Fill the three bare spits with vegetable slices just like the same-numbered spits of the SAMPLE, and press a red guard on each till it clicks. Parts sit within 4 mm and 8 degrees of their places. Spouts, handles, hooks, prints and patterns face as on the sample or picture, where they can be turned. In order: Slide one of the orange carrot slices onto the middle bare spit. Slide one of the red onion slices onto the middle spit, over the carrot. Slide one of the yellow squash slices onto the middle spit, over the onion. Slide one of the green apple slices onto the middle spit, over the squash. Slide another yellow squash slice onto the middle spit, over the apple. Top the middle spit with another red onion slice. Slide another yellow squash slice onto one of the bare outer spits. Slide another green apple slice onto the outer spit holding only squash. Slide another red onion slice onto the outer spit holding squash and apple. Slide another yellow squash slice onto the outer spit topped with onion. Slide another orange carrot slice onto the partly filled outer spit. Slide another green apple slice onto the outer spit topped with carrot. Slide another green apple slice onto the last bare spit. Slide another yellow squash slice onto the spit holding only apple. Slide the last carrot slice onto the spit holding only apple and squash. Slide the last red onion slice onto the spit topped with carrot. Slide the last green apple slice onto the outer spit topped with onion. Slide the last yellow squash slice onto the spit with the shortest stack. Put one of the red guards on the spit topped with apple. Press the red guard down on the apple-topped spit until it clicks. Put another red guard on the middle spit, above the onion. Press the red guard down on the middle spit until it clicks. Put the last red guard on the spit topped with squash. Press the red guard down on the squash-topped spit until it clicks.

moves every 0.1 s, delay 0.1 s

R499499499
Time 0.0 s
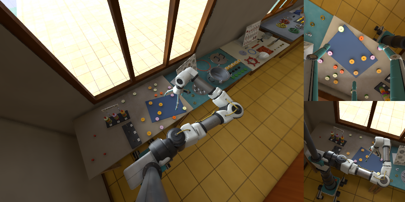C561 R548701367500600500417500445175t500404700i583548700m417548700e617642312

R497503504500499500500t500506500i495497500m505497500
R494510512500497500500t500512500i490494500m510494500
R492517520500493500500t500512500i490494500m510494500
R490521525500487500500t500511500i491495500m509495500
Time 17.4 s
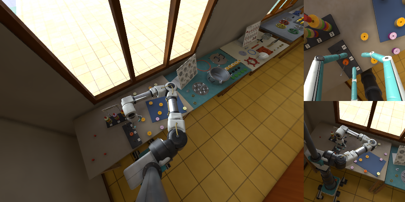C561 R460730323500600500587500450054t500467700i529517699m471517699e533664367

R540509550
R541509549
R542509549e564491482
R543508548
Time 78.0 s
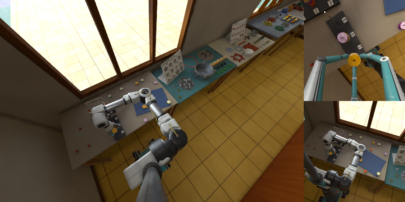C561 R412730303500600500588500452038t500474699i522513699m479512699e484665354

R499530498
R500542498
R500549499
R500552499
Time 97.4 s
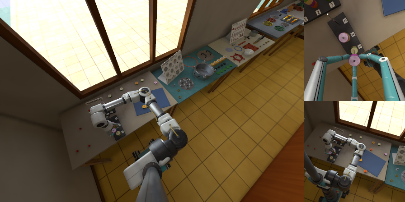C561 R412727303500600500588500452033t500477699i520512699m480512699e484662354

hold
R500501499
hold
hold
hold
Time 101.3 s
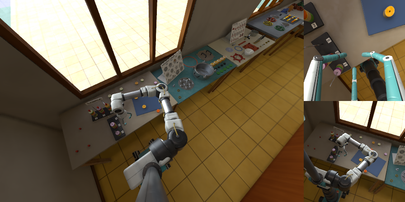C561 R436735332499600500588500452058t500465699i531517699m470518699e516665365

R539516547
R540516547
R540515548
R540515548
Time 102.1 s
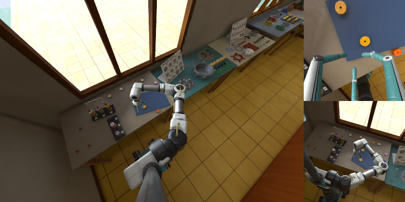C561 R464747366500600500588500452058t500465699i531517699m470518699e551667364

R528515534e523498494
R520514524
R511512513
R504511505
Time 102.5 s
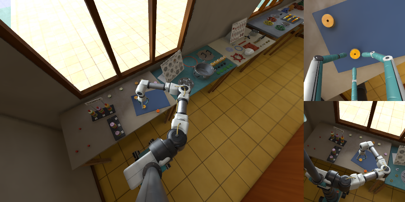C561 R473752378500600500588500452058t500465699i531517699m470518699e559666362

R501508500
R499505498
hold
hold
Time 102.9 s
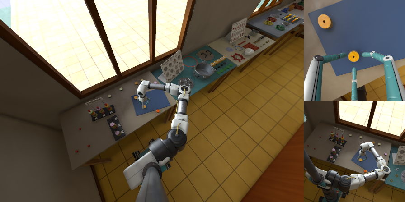C561 R474755379500600500588500452058t500465699i531517699m470518699e560668361

hold
R499508498t500501500i499499500m501499500
R499517498t500503500i495497499m505497499
R499522498t500501500i499500500m501499500
R500519498t500503500i496498500m504498500
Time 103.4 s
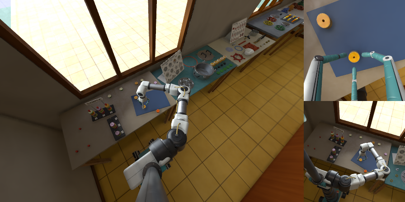C561 R473758379500600500588500452054t500466699i529516699m471517699e559669361

R499513499t500501501i499500501m501500501
R500507499t500506501i497498501m504498501
R500503499t500504500i496498500m504498500
Rt500505500i495498500m505497500
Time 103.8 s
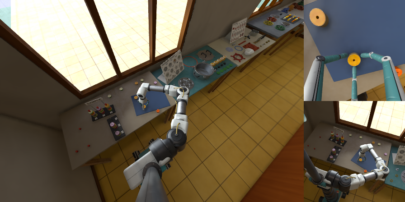C561 R473764379500600500588500452048t500469700i527515700m474515700e558671361

Rt500502499i498499499m502499499
Rt500506499i494496498m506496498
Rt500510497i489493496m512493496
R499496498t500511497i487492496m514492496
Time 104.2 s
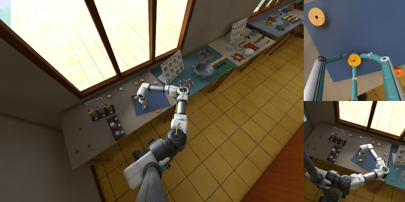C561 R474764379500600500588500452040t500474699i523513699m478513699e558671361

R496486494
R490474487
R479468474
R469468461
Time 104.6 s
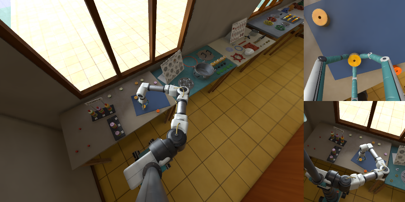C561 R472761377500600500588500452038t500475699i522513699m479513699e558670361

R462471452
R459474448
R458475448e460495508
R458476448
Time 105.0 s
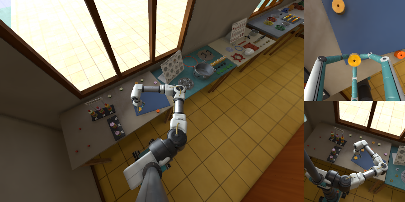C561 R461751363500600500588500452038t500475699i522513699m479513699e549669364

R459476448
R459475447
R459475448
R459475448
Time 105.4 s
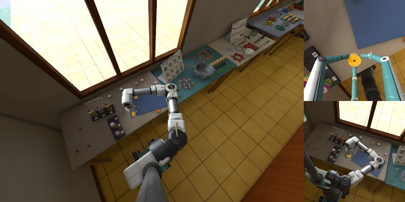C561 R446742345500600500588500452038t500475699i522513699m479513699e532667366

R459476448
R460476448
R459476448
R459476449
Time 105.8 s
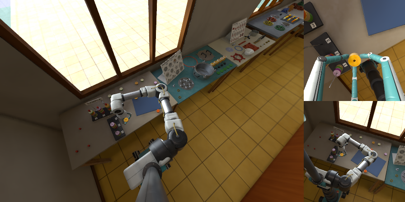C561 R432734327500600500588500452038t500475699i522513699m479513699e512665364

R460477450
R463479453
R469485460
R477491469
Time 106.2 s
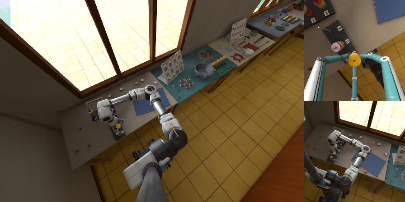C561 R418726310500600500588500452038t500475699i522513699m479513699e492662358

R486499482
R494505491i487493497
R499508497
R501507499
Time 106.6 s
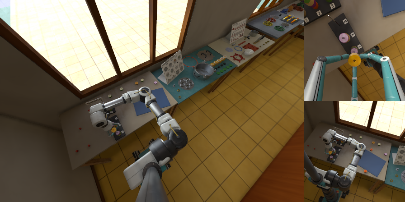C561 R412725303500600500588500452038t500475699i522513699m479513699e484661355

R500504499
R500503499
hold
hold
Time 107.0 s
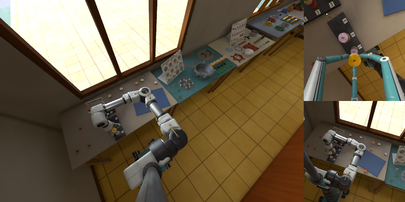C561 R412727303500600500588500452038t500475699i522513699m479513699e484663354

hold
R499501498
R498503497
R498505497
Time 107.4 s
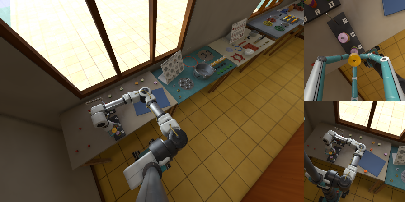C561 R412728303500600500588500452038t500475699i522513699m479513699e484663354

R498506498
R499507499
R500509499
R500517499
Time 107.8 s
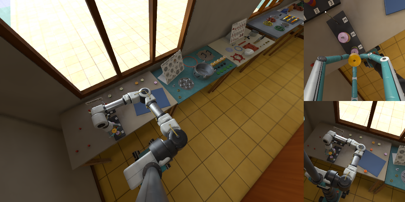C561 R412730303500600500588500452038t500475699i522513699m479513699e484664354

R500525498
R500535499
R500539498
R500536499
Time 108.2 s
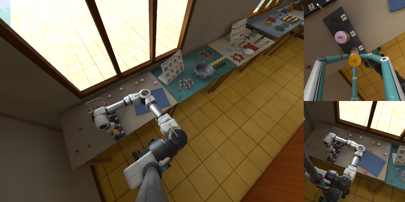C561 R412740303500600500588500452038t500475699i522513699m479513699e484668354

R500528498t500507498i490494497m509494497
R500516499t500502499i497498499m503498499
R500508499t500499500i501500500m499500500
Rt500499500i501501500m499501500
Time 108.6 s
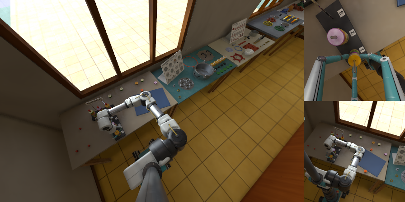C561 R412749303500600500588500452039t500474698i523514699m478513699e485674353

Rt500498500i501501500m499501500
Ri501501500m499501500
hold
Ri501500500m498501500
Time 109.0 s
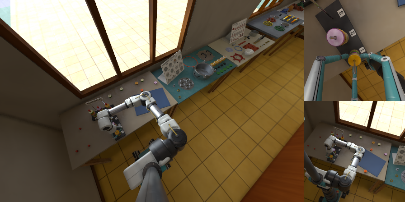C561 R412750303500600500588500452044t500472699i525515699m476515699e485674353

R500497498t500496500i503501500m496502500
R500485498t500494501i505503500m494503500
R500470499
R502453500i503501500
R507446503t500503500i498498500m502498500
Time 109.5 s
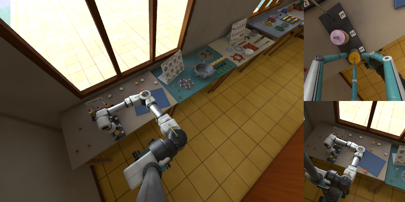C561 R412743303500600500588500452055t500466699i529517699m471518699e485672353

R523458513i497498500m503497500
R540479523t500507498i491495498m509494498
R552499531500498499500t500501500i498499500m502499500
R556507534500497499500t500503500i496498500m503498500
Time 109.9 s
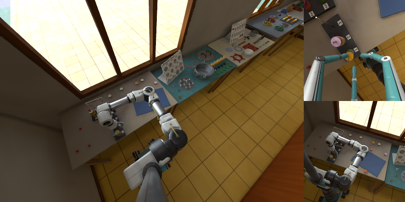C561 R421731309499600500588501452042t500472698i523514698m476513698e492665358

R557511534500495499500t500498501i503502501m497502501
R556513533500495499500
R556513532500495499500
R556512533500495499500
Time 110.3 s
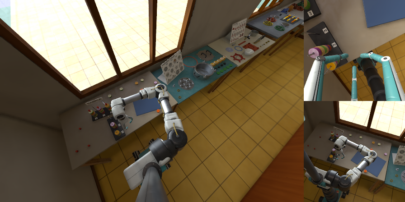C561 R441735320500600500590500457047t500470699i526515699m474515699e514666365

R556512533501495499500
R556512533501495500500e574496497
R556512533500495500500e574494492
R556512533500495500500
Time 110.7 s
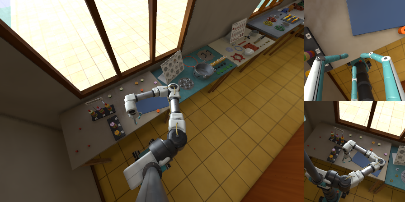C561 R460740332500600500593500463047t500470699i526515699m474515699e539666366

R556512533500495499500
R556512533500495499500
R556512533500495499500
R556512533500495500500
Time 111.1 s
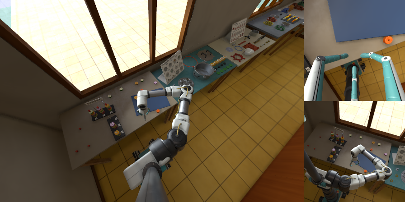C561 R480744345500600500595500468047t500470699i526515699m474515699e564664361

R556511534501495500500
R555511533501495500500
R553511532501496500500
R550512530500497499500
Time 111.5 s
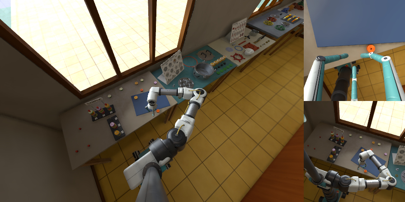C561 R497748355500600500596500474047t500470699i526515699m474515699e584662350

R541513524
R529513518
R516512509
R506510503
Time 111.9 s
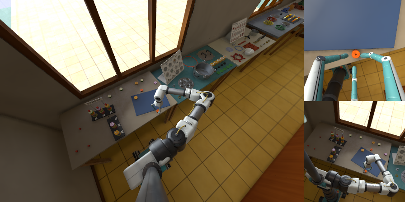C561 R513754365500600500597500476047t500470699i526515699m474515699e595659342

R501508499
R499505499
R499502499
hold
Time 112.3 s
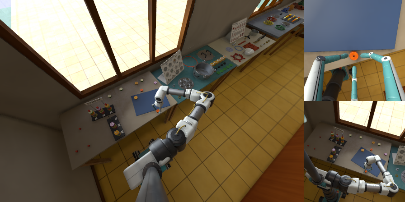C561 R514757366500600500597500476047t500470699i526515699m474515699e595660342

hold
hold
R499508499t500501500i499499500m501499500
R499517500t500506499i493496499m507496499
R499522500t500501500i499499500m501500500
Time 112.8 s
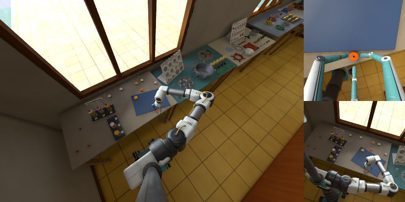C561 R514759366500600500597500476046t500471699i525515699m475514699e595660342

R499519499t500505499i494497499m506497499e496502503
R500513499t500501501i500500501m500500501
R500507498t500503501i497498501m502498501
Rt500503501i497498501m502498501
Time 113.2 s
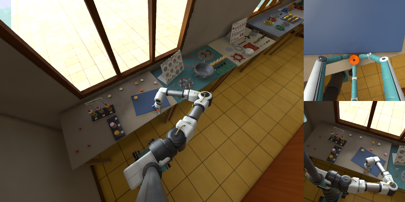C561 R514765366501600500597499476036t500475699i521512699m479512699e593661343

Rt500501500i499500500m501500500
R499499499t500505498i495497498m506497498
Rt500509497i489494496m511494496
Rt500511496i486492495m514491495
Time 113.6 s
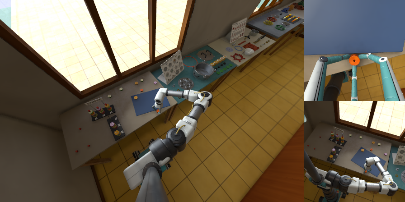C561 R514766366500600500597500476032t500478699i519511699m481512699e593662343

R499496498
R495486495t500510498
R488475491t500509498
R473470482
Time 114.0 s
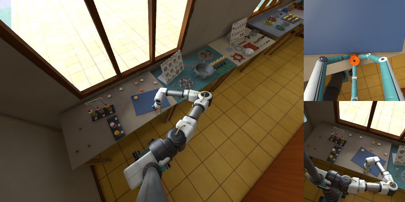C561 R513764366500600500597500476030t500479699i518511699m481511699e593661343

R458471473500501500500
R448475466500502500500
R444477465500504500500
R444478464500505500500e456507527
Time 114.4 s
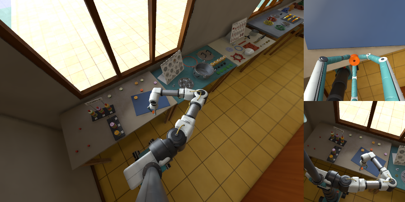C561 R499754357500600500597500475030t500479699i518511699m481511699e586662349

R444479464500505500500e450505527
R444479464500505500500e446503526
R445479464500505500500
R445479464500505500500
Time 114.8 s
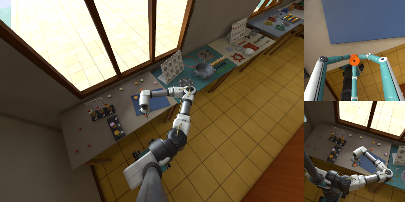C561 R479747345500600500595500469030t500479699i518511699m481511699e568664359

R445478464500505500500
R445479463499505501500
R445479464500505501500
R445479464500505501500
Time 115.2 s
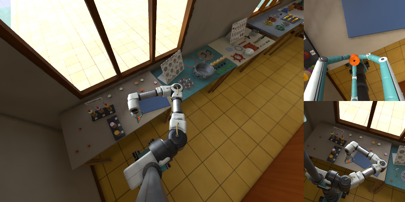C561 R460740333500600500593500463030t500479699i518511699m481511699e545666365

R444479464500505500500
R445479464500505500500e432493495
R445479464500505500500e433491491
R445479464500505501500
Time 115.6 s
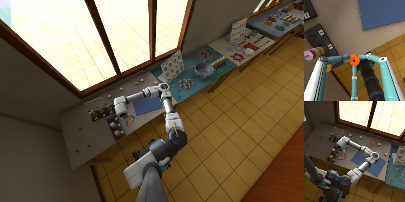C561 R441733321500600500590500457030t500479699i518511699m481511699e520666366

R445480463500505501500
R447480466
R450482468500502501500
R459487472
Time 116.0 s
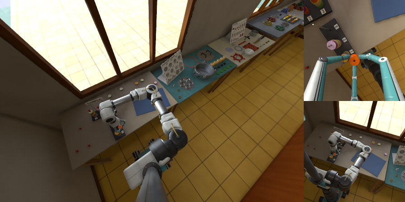C561 R422726309500600500588500453030t500479699i518511699m481511699e497662360

R469493478500501500500
R482500487
R492506494
R498508498500500501500
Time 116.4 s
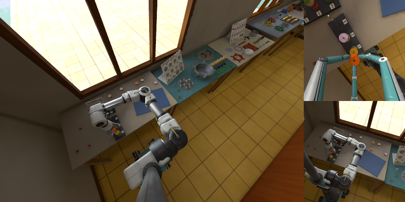C561 R413724303501600500588500452030t500479699i518511699m481511699e484660355

R501507499
R500504499
R500503499
hold
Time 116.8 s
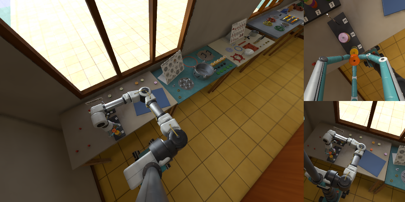C561 R412727303500600500588500452030t500479699i518511699m481511699e484662355

hold
hold
R499501499
R499503499
R499505499
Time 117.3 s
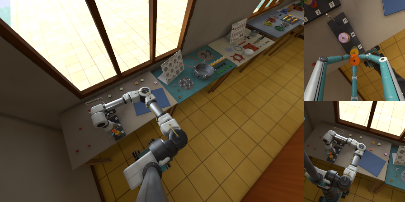C561 R412727303500600500588500452030t500479699i518511699m481511699e484662355

R499506499
R500507498
R500509498
R500514498
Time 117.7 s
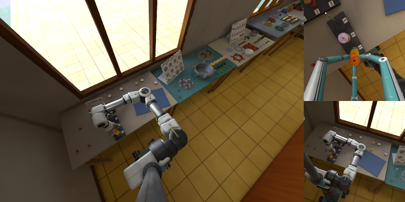C561 R412730303500600500588500452030t500479699i518511699m481511699e484663354

R500519499i488492496m513490495
R500525499
R500528499
R500527498
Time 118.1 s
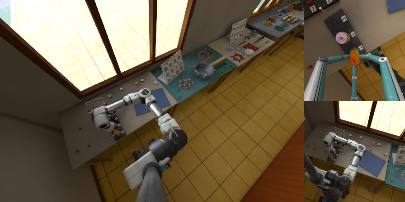C561 R412737303500600500588500452030t500478699i518511699m481511699e485667354

R499521499t500507498i491494497m510493497
R499513498t500502499i497498499m503498499
R500506499t500499500i501500500m499500500
R500502499t500499500i501501500m499501500
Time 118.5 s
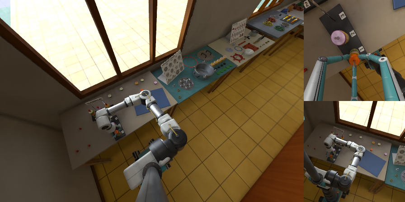C561 R412744303500600500588500452032t500477699i518511699m480511699e485671353

Rt500499500i501501500m499501500
hold
hold
R499485498t500498500i502501500m498501500
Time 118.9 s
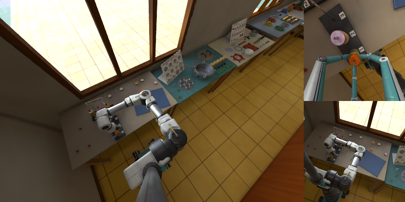C561 R412745303500600500588500452035t500476699i520512699m479512699e485671354

R501471499t500491500i508505500m492504500
R507456505t500491500i509505500m492505500
R516454513500500499500
R529466526t500498501
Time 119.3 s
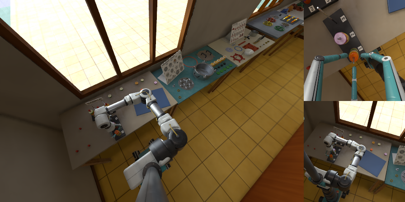C561 R414735304499600500588501452053t500467699i528516699m472516699e486667355

R540485536t500499501i501501501
R548500543500502499500m499500501
R549506545500503500500
R549508544500504500500
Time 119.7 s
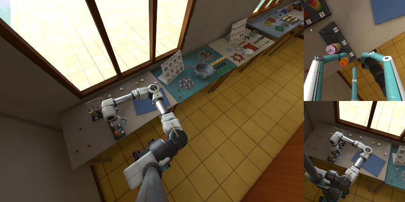C561 R427730317500600500587500451056t500466700i530518700m470517699e500663362

R548508544501504500500
R548508543501504499500
R548508543500505499500
R548508543500505499500
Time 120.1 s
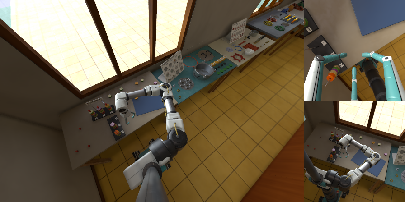C561 R444733333499600500584501446056t500466700i530518700m470517700e523664366

R549508544500505499500
R548508544501505499500
R548508544500505500500
R548508544500505500500e560495487
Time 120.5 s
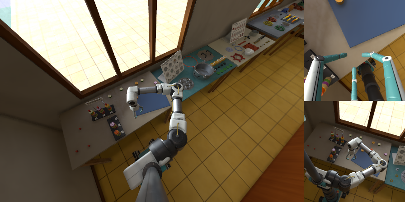C561 R459736347500600500581500442056t500466700i530518700m470517700e545664366

R549508544500505500500e556493485
R549508544501505499500
R548508544501505499500
R548507544501505500500
